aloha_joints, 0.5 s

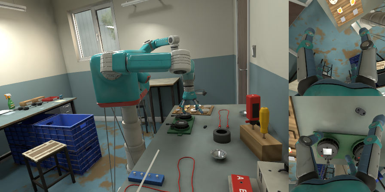R joints 87 17 -94 88 -92 69 48, 390 10 81, -1 -1 -100, -76 -65 1, 80, tips 0 -50 123, 94 0 110, 0 43 122, -96 0 108. L joints 78 104 -62 128 -68 91 -47, 314 395 319, -1 0 -100, 0 -100 0, 126, tips 0 73 123, 73 0 123, 0 -73 123, -73 0 123. Torso joints 512. Base. Camera 365 -1066 453, -22 95 -23, 97 20 -13
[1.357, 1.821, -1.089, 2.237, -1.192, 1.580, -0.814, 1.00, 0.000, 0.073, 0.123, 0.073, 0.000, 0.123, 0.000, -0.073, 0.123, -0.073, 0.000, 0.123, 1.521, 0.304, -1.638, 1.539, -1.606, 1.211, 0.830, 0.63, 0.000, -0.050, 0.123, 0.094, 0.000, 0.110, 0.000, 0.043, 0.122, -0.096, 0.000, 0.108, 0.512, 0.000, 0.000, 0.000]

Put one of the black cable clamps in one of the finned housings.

[1.357, 1.822, -1.089, 2.237, -1.192, 1.580, -0.815, 1.00, 0.000, 0.073, 0.123, 0.073, 0.000, 0.123, 0.000, -0.073, 0.123, -0.073, 0.000, 0.123, 1.479, 0.410, -1.641, 1.484, -1.582, 1.190, 0.534, 0.40, 0.000, -0.033, 0.114, 0.096, 0.000, 0.108, 0.000, 0.028, 0.111, -0.096, 0.000, 0.109, 0.512, 0.000, 0.000, -0.001]
